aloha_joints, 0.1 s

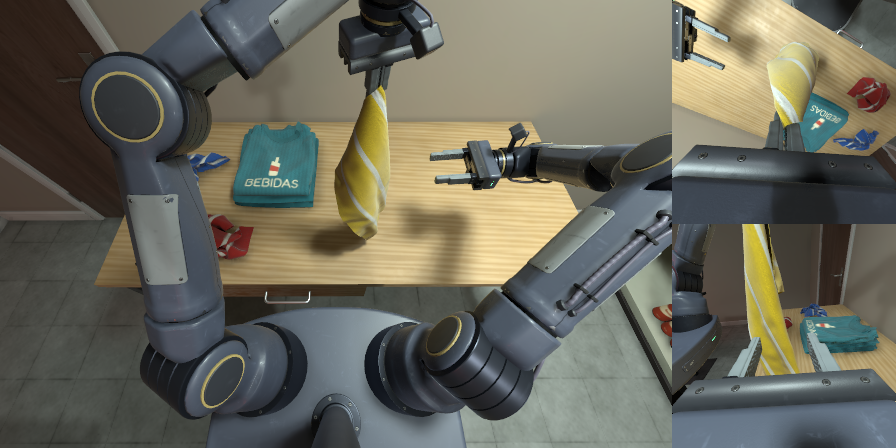R joints 35 43 6 83 48 95 -134, 474 -242 1095, 0 99 -11, 100 0 0, 59. L joints -24 46 53 52 -51 108 -101, 453 -67 1296, 12 -2 -99, -34 94 -6, 2. Torso joints 594. Base. Head 0 60. Camera 40 -2 1591, 49 0 -87, 0 -100 0
[-0.412, 0.803, 0.932, 0.915, -0.892, 1.887, -1.759, 0.02, 0.616, 0.746, 0.098, 1.450, 0.833, 1.657, -2.343, 0.54, 0.594, 0.000, 0.000, 0.000, -0.002, 1.052]

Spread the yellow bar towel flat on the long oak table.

[-0.407, 0.820, 0.948, 0.905, -0.900, 1.908, -1.916, 0.00, 0.620, 0.751, 0.107, 1.453, 0.849, 1.666, -2.342, 0.54, 0.594, 0.000, 0.000, 0.000, 0.000, 1.052]
